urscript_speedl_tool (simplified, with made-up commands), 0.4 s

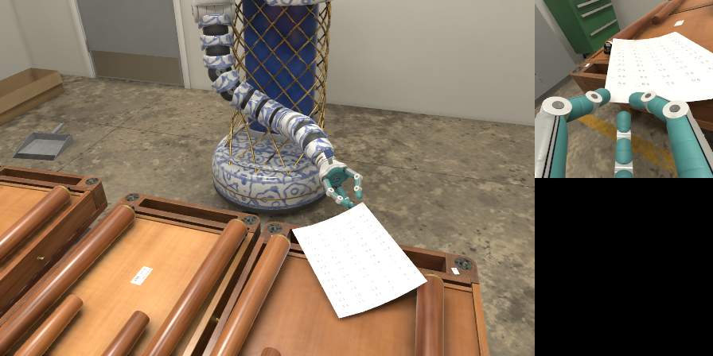R 215 693 919, 32 21 -92, -68 73 -7, 23, tips 0 -26 147, 13 8 147, -15 9 147. Camera 834, -1 55 83, 100 2 0

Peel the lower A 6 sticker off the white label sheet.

speedl(in_tool([0.014, -0.012, 0.116, -0.02, -0.01, -0.01]), a=5)
rq_move(213)
set_thumb([0.000, 0.000, 0.000])
set_index([0.000, 0.000, 0.000])
set_middle([0.000, 0.000, 0.000])
